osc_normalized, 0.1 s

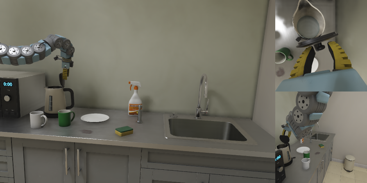R 618 364 1232, -8 32 -94, 17 94 31, 42. Base. Camera 711 -1386 1462, 25 95 -19, 97 -25 4

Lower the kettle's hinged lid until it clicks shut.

[0.000, 0.000, 0.000, -0.001, 0.001, -0.007, 0.11, 0.000, 0.000, 0.000]
